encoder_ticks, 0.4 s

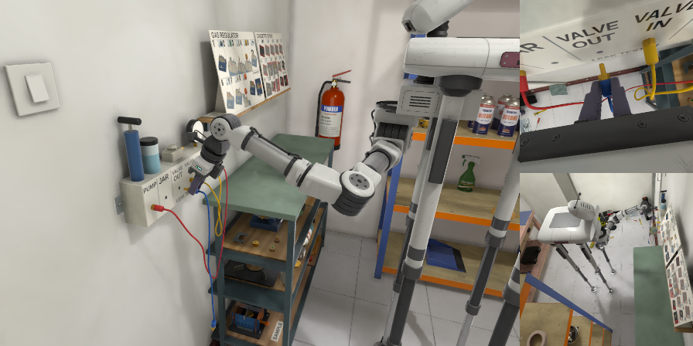R joints -85 78 66 91 -74 -85 -6, 747 386 975, 48 4 -88, 8 -100 0, 15. Torso joints 616. Base. Camera 212 1122 1392, 37 -85 -38, -91 -41 1
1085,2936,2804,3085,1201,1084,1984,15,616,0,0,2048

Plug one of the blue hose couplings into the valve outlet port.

1085,2936,2803,3085,1201,1084,1983,0,616,0,0,2048
